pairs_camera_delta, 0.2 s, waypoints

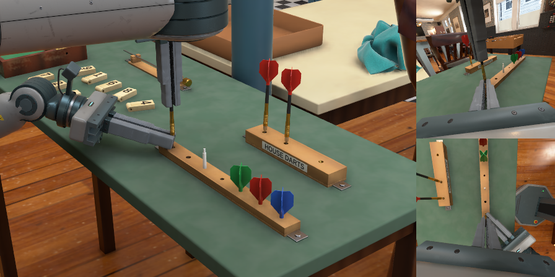R -66 -71 1217, 2 90 43, -90 20 -38, 5. L -74 2 1254, 96 29 -4, -16 43 -89, 6. Base. Camera 1432, -2 -90 -44

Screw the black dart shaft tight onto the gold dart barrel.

R: position x=+0 y=+0 z=+0 rotation rx=-0.4 ry=-15.5 rz=-7.5 grip=+15 | L: position x=+0 y=+0 z=+0 grip=-6 | base forward=+0 left=+0 turn_left=+0.0
